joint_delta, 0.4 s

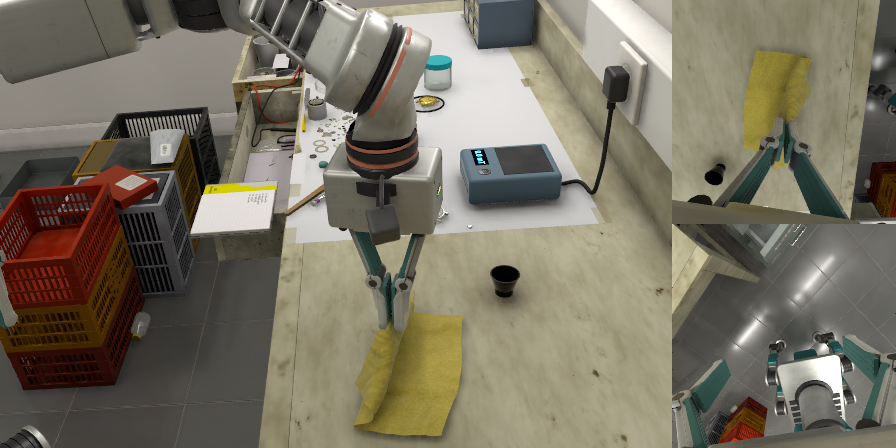R joints 127 3 -93 89 -101 107 -129, 491 58 195, 0 0 -100, 0 -100 0, 144. L joints 113 49 -101 76 130 -106 -9, 677 424 76, 1 1 -100, -93 -37 -1, 1. Torso joints 179. Camera 1000 -33 559, -54 64 -55, 80 60 -8

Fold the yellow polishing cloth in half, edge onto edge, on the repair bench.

R501500500500500500500500 L509520496548506495529499
